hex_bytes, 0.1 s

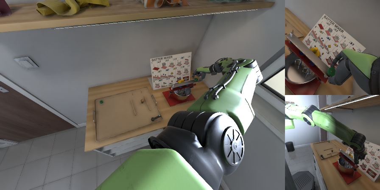R 445 544 580, -2 100 0, -49 -1 87, 19, tips 10 24 124, 19 70 125, 7 45 70, -10 42 61. Base. Head -41 53. Camera 739, 0 80 61, 100 0 0

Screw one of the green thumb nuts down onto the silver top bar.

800800800800800800EA47E782580281C7E0801800800800800800800800800800800800
